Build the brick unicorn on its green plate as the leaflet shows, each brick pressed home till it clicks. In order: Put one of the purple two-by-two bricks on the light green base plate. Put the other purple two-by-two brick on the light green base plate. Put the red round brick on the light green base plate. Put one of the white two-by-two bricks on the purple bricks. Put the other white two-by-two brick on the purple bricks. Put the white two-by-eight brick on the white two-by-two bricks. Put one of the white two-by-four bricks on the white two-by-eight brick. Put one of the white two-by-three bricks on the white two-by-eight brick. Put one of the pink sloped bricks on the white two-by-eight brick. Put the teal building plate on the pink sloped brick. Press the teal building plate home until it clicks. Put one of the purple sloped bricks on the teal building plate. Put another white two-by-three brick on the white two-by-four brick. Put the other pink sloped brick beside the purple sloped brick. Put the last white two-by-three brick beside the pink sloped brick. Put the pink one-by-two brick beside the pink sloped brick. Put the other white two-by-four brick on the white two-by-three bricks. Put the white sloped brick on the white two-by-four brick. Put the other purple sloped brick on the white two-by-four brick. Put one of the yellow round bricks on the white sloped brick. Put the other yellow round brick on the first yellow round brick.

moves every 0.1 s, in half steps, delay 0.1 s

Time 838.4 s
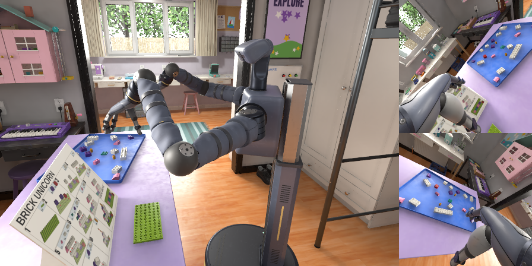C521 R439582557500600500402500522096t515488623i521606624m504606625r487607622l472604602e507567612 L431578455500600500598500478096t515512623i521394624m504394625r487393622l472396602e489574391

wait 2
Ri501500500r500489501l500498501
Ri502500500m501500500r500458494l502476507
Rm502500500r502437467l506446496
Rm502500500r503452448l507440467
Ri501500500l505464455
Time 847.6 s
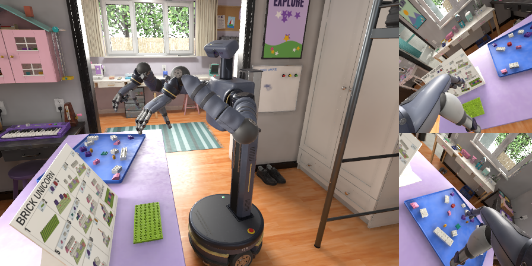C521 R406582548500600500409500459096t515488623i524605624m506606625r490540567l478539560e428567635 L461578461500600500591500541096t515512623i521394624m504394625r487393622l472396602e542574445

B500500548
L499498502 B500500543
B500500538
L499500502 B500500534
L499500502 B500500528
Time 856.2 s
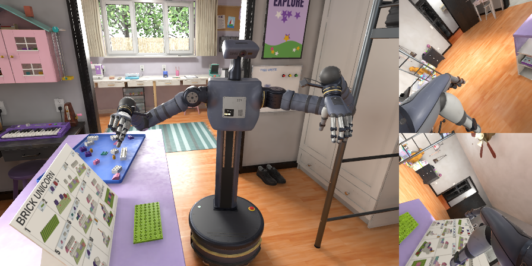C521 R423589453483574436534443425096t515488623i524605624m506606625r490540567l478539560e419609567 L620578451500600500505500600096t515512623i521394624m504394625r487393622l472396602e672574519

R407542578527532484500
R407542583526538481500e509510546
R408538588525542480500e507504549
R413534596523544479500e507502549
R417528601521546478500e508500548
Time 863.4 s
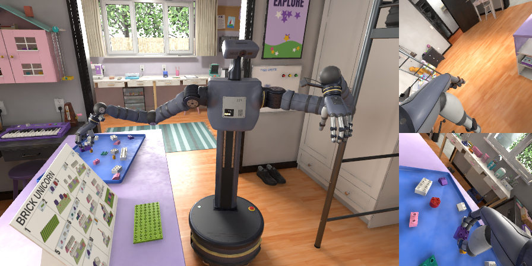C521 R342637549500600500417500445026t515526624i523567625m506566625r490543556l478542551e427612601 L619578451500600500505500600096t515512623i521394624m504394625r487393622l472396602e672574519

R531472477
R556472460500504500500
R575480446500506500500
R582486438500504500500
R586490436500504500500
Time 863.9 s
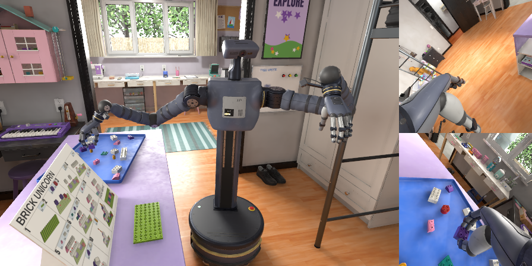C521 R354631540500600500415500447026t515526624i523567625m506566625r490543556l478542551e429616601 L620578451500600500505500600096t515512623i521394624m504394625r487393622l472396602e672574519

R586490436500506500500
R584490435499506497500e494496494
R584492435499504497500e487488494
R585492438501504498500e485490483
R586490436501504498500e482492472
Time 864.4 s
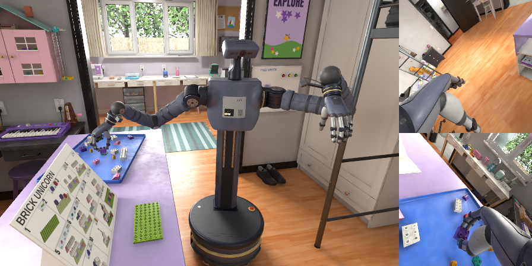C521 R378628522499600500413500451026t515526624i523567625m506566625r490543556l478542551e430617599 L620578451500600500505500600096t515512623i521394624m504394625r487393622l472396602e672574519

R584490435498504499500e477488462
R581492433498506499500e471482456
R578494429
R578496426499504497500
R573496426499506497500
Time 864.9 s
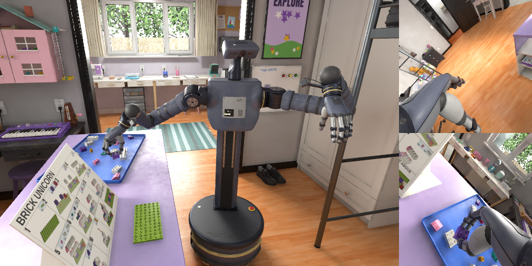C521 R401626504499600500411500455026t515526624i523567625m506566625r490543556l478542551e423613588 L620578451500600500505500600096t515512623i521394624m504394625r487393622l472396602e672574519

R565496428e465444428
R559498431500504500500e468434427
R551500435t501525492e481452426
R543502440499504497500e498486425
R542504439499504497500e517522421
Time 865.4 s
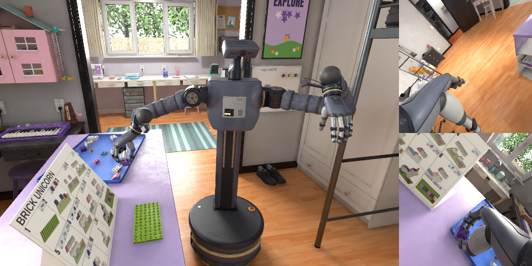C521 R418626484499600501409499460026t515526624i523567625m506566625r490543556l478542551e414599567 L620578451500600500505500600096t515512623i521394624m504394625r487393622l472396602e672574519

R547504426498504499500
R554504411498504499500
R554506404498504499500
R552506403500504500500
R549506405500504500500 L502500501
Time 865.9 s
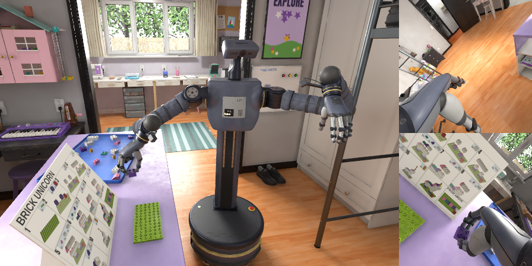C521 R431627462500600500407501464026t514526624i523567625m506566625r490543556l478542551e425608540 L619578451500600500505500600096t515512623i521394624m504394625r487393622l472396602e672574519

R547508404498504499500
R546510406497506501500
R546510406497506501500 L498500499
R546510406498506499500
R544510405e572466428
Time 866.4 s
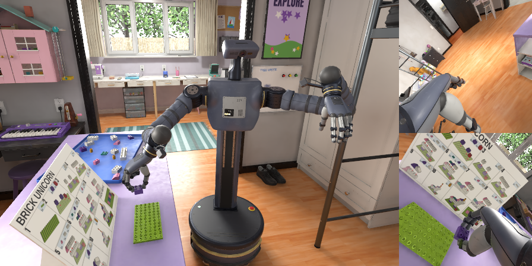C521 R444629435500600501405501469026t514526624i523567625m506566625r490543556l478542551e444608515 L620578451500600500505500600096t515512623i521394624m504394625r487393622l472396602e672574519

R544516405497504501500
R544524409497506501500
R535540427
R522552450498502499500
R511552476498502499500
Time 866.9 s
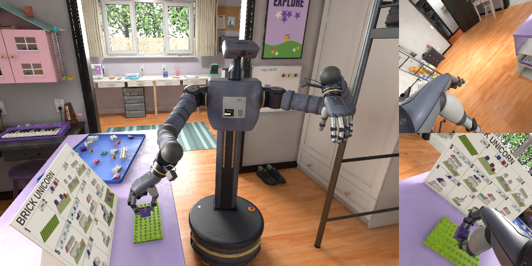C521 R456634411500600501404501473026t514526624i523567625m506566625r490543556l478542551e467597497 L620578451500600500505500600096t515512623i521394624m504394625r487393622l472396602e672574519

R502540494
R497526501
R498516503
R499510502
hold
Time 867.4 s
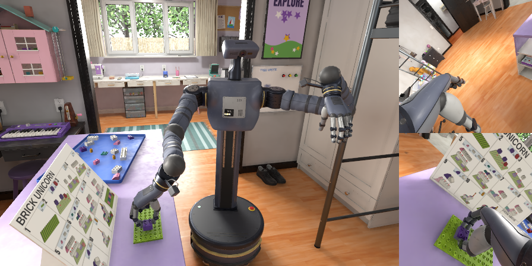C521 R457643408501600500404501474026t514526624i523567625m506566625r490543556l478542551e472597495 L619578451500600500505500600096t515512623i521394624m504394625r487393622l472396602e672574519

hold
R500500500
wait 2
R502502501499502502500
R501502503501502503500
R501504503
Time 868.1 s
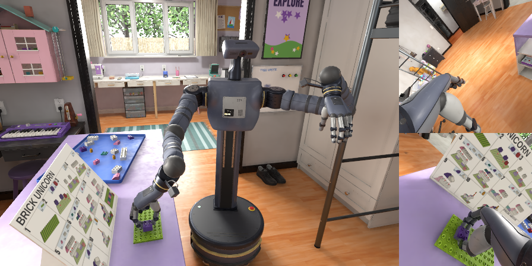C521 R457644408500600500403500474026t514526624i523567625m506566625r490543556l478542551e472598495 L619578451500600500505500600096t515512623i521394624m504394625r487393622l472396602e672574519

R500504500
R501504498
R501502498
hold
R497500501
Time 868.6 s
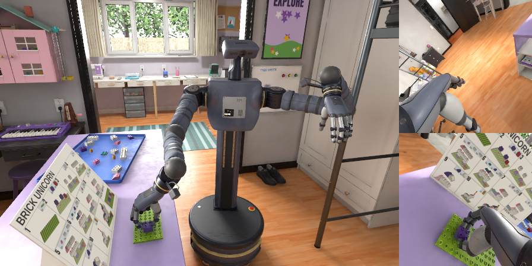C521 R457645408500600500403500474026t514526624i523567625m506566625r490543556l478542551e473598495 L619578451500600500505500600096t515512623i521394624m504394625r487393622l472396602e672574519

R496502502
hold
R501502503
hold
R502502501
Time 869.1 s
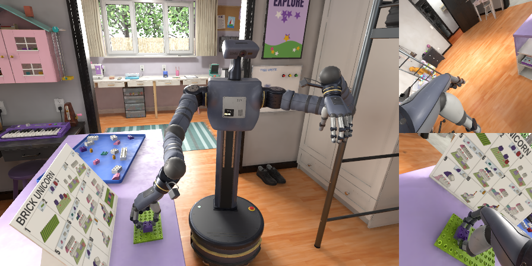C521 R457645408500600500403500474026t514526624i523567625m506566625r490543556l478542551e473598495 L619578451500600500505500600096t515512623i521394624m504394625r487393622l472396602e672574519

R500504500
R500510500
R500516500
R500520500
R500522500
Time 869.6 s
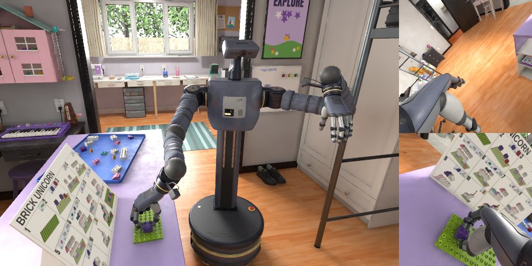C521 R457646408499600500403499475026t514526624i523567625m506566625r490543556l478542551e473598495 L620578451500600500505500600096t515512623i521394624m504394625r487393622l472396602e672574519

R500518500
Rt503525492
R500508500
R500500500
R500500500
hold
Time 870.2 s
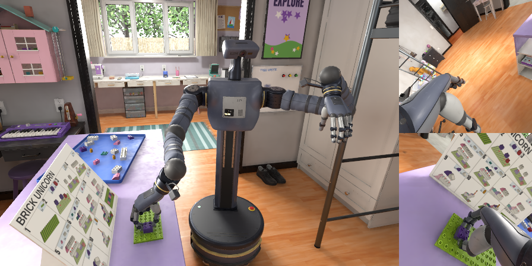C521 R457646408500600500403500475026t514526624i523567625m506566625r490543556l478542551e473598495 L620578451500600500505500600096t515512623i521394624m504394625r487393622l472396602e672574519

hold
R500500500t501513497i500494499m500493498
R500498500t499500500i500499500m500499500
Rt500499500i500501500m500501500
Rt500498500i499503500m500503500
R500496500t500497500i500504500m500504500
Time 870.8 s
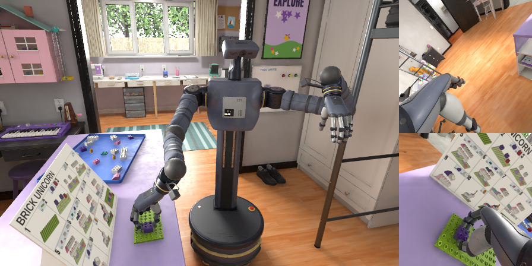C521 R457646408500600500403500474030t514523624i523568625m506568625r490543556l478542551e473598495 L619578451500600500505500600096t515512623i521394624m504394625r487393622l472396602e672574519

R500490500t500493500i500508500m500508500r500499502l500499502
R500474500t500491500i501509500m500510500r500496503l500499504
R495458504t501494500r500499505l500499503
R478446524500502500500r500499503l501498503
R459444550r500501505l501498503
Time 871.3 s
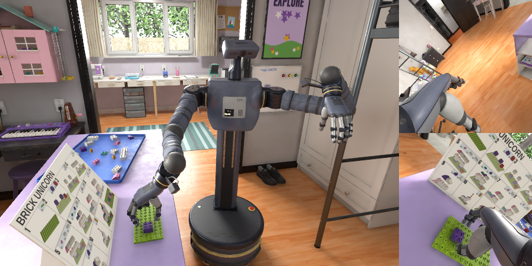C521 R457639409500600500403500475049t515514624i524579625m506579625r490541560l478540555e471597495 L620578451500600500505500600096t515512623i521394624m504394625r487393622l472396602e672574519

R443458568i500501500l501499503
R433476578
R431488582501502498500r500500502l500500502
R431492582
R431492582r500499501
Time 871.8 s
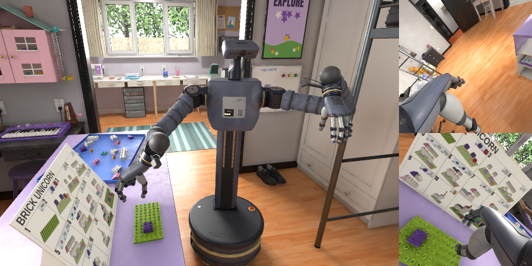C521 R440630429500600500403500476051t515514624i524580625m506580625r490541565l479539559e450605509 L619578451500600500505500600096t515512623i521394624m504394625r487393622l472396602e672574519

R430492583500502500500r500499501
R430492583
R431490582503502499500e435494575
R432490580503502499500
R431490582
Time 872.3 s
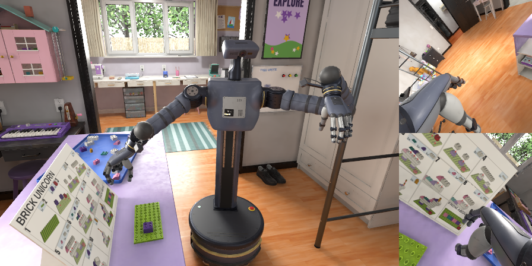C521 R421628452500600500403500477051t515514624i524580625m506580625r490540566l479539559e431608529 L619578451500600500505500600096t515512623i521394624m504394625r487393622l472396602e672574519

R431492582500504500500
R431494582500506500500
R431494582501506498500
R432494580501508498500
R435496580502512501500
